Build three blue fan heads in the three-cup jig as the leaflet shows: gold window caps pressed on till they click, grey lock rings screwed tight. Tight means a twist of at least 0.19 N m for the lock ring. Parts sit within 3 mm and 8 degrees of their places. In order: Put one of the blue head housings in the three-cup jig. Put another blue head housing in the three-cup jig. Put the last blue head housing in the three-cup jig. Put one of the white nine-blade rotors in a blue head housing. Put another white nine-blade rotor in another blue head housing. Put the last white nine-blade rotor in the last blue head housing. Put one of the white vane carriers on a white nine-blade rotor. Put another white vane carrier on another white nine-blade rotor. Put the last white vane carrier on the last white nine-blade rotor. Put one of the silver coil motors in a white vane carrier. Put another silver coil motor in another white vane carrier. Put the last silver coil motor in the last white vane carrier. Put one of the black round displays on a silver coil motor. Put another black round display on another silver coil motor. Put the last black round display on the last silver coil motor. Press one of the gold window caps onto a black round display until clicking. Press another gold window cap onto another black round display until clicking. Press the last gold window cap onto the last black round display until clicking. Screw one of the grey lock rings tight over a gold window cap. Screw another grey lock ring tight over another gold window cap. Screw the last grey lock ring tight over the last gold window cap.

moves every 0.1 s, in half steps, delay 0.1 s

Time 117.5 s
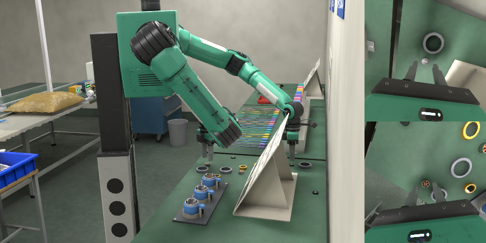C515 R518660676500600500548500412040e527600585 L611660668500600499478499402040e556559729

hold
L498498498
hold
hold
R498498496 L498498494
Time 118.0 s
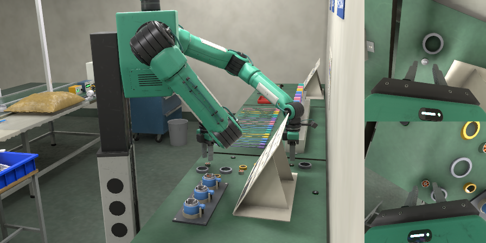C515 R518660676500600500548500412040e527600585 L611660668500600499478499402040e556559729

hold
R500498496
hold
hold
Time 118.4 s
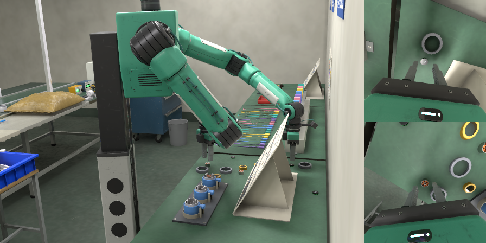C515 R518660676500600500548500412040e527600584 L611660668500600499478499402040e556559728

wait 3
R496506498
R496512498
R496518498
R498520500
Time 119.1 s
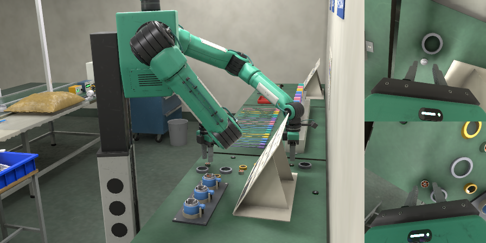C515 R518663676500600500548500412040e527601584 L611660668500600499478499402040e556559728

R498518500
R498512498500498500500
R498506498
R498502498
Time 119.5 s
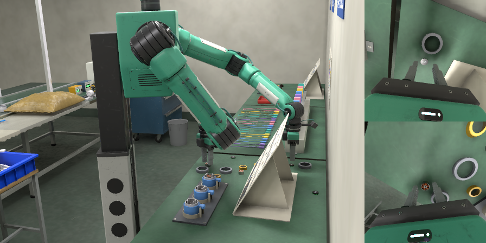C515 R518666676500600500549500413040e526601585 L611660668500600499478499402040e556559728

hold
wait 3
R498500498500500500461
hold
hold
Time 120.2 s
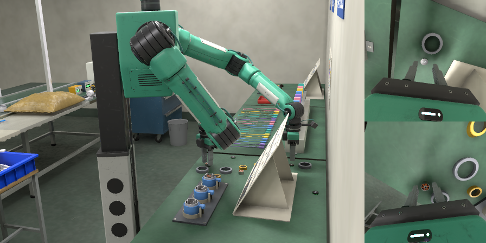C515 R518666676500600500549500413028e526601585 L611660668500600499478499402040e556559728

hold
R498496498
R498482492500502500500
R499464480500506500500
R497454454500512500500
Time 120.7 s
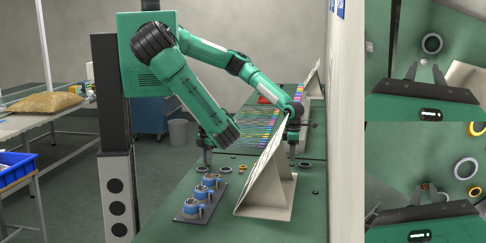C515 R518664675500600500548500412023e526601583 L611660668500600499478499402040e556559728

R496454426500520500500
R493460404500526500500e505504410
R490464394500528500500e500502400
R490468390498528500500e492500394
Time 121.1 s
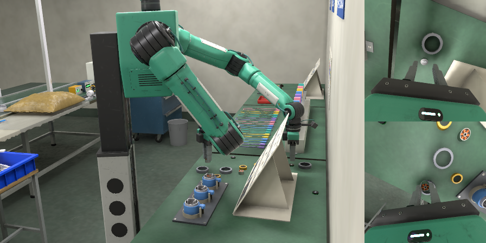C515 R517655660500600500534500406023e527602565 L611660667500600499478499402040e556560728

R490472388498530500500e482500393
R490474386498530500500e478494391
R490474388498530500500
R490478394498528500500
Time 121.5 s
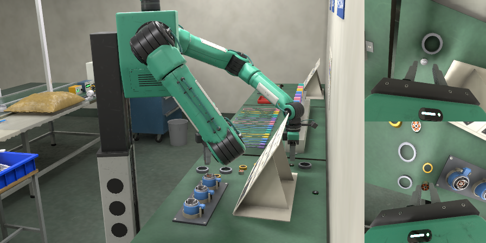C515 R515649637500600500514500401023e522601542 L611660668500600499478499402040e556559728

R491484400500526500500
R491490402500526500500e466474400
R491494400500526500500
R492496398498526500500
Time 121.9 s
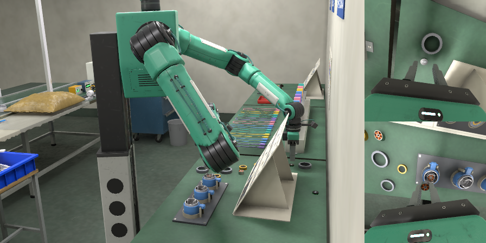C515 R514646618500600500497500400023e516598526 L611660667500600499478499402040e556560728

R492500396498526500500
R490506400498526500500
R491510410500524500500e453446414
R494510432500518500500
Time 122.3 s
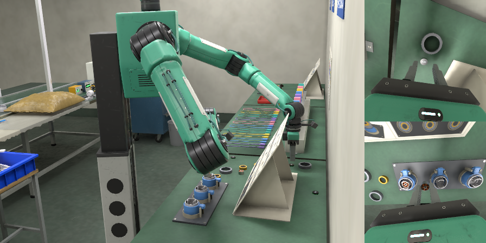C515 R512646597500600500478500402023e505590505 L611660667500600499478499402040e556560728

R495508454500512500500
R497504478
hold
hold
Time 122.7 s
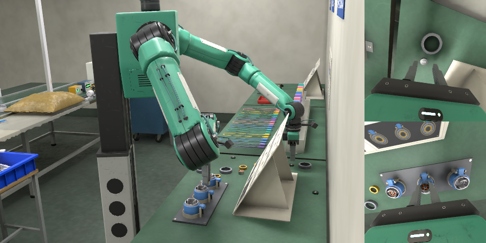C515 R512648586500600500469500405023e499582495 L611660667500600499478499402040e556560728

hold
hold
R496500502
R496500504
hold
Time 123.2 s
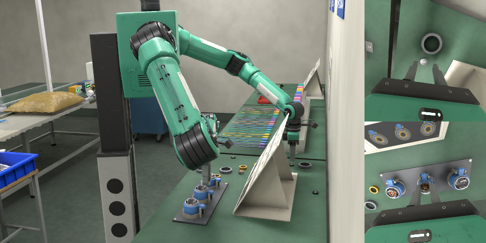C515 R512648586500600500469500405023e499583496 L611660667500600499478499402040e556560728

hold
hold
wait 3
R488498505
R480500507
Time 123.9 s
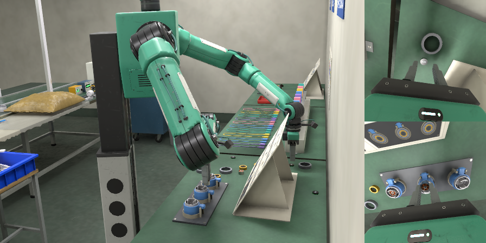C515 R511648587500600500469500405023e500583496 L611660667500600499478499402040e556560728

R476500509500502500500
R480502507
R484504505
R490506503
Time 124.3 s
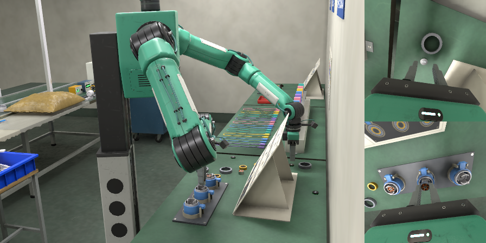C515 R507648588500600500468500405023e498585497 L611660667500600499478499402040e556560728

R494510500
R496516500
R498520500
R498522502
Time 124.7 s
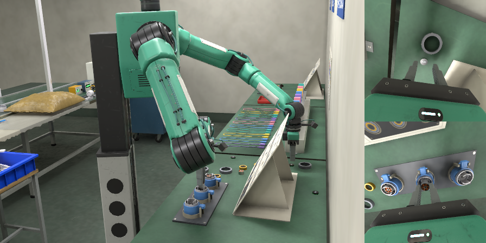C515 R507651588500600500468500405023e497586497 L611660667500600499478499402040e556560728

R498520502
R498516502
R498508500
R498502500
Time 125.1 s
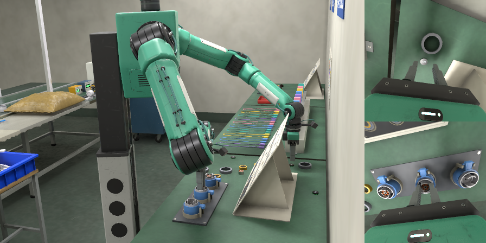C515 R507655588500600500468500405023e496587498 L611660667500600499478499402040e556560728

R498502500
hold
hold
R498502500500500500512
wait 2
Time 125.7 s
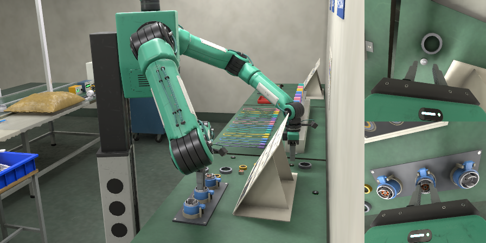C515 R507655588500600500468500405034e496587498 L611660667500600499478499402040e556560728

hold
R498492500
R500476500e512492497
R511464513e525498509
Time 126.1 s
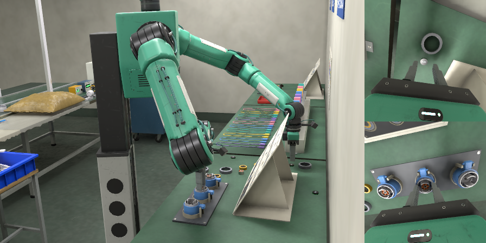C515 R507653588500600500468500405035e497586498 L611660667500600499478499402040e556560728

R528464537
R547474561500500500505
R562488577
R567500582
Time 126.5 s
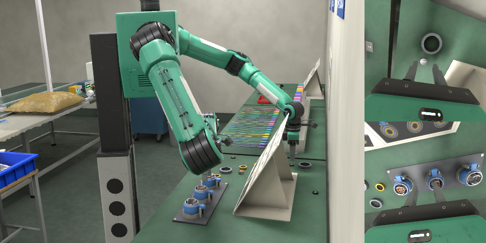C515 R516648599500600500468500405040e506591508 L611660667500600499478499402040e556560728

R564506579e556528579
R560510575e552522577
R558514575500502498500e546520578
R556518579e543518582
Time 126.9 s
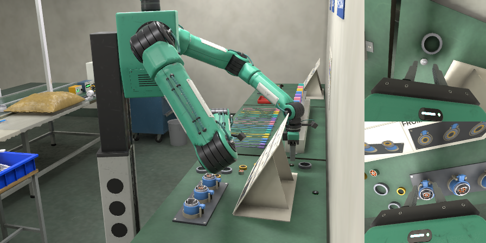C515 R528650614500600500468499405040e514596520 L611660667500600499478499402040e556559728

R559520585e541516586
R561524589500502500500e539514590
R561526589500504500500e535510592
R559524585e531504588
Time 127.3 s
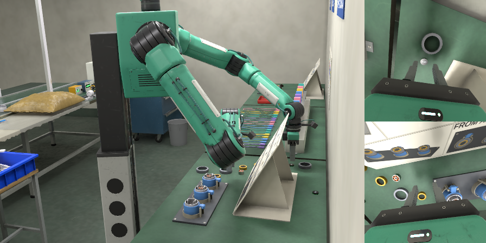C515 R540655631499600499466499406040e523600539 L611660667500600499478499402040e556560728

R552522577502502498500e525502583
R544518564502502498500e520500567
R530514544
R517508525
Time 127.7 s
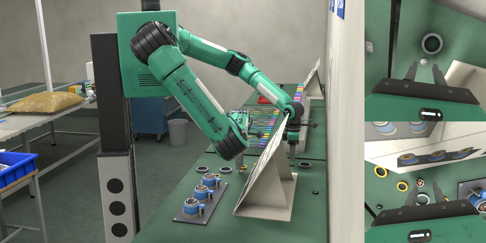C515 R551660647500600499464499407040e528600556 L611660668500600499478499402040e556559728

R507502510
hold
hold
hold
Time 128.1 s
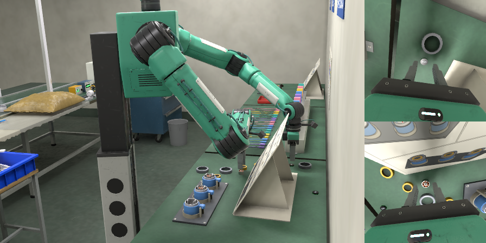C515 R553660649500600500464500407040e529600560 L611660668500600499478499402040e556559728

hold
R498498496
hold
hold
hold
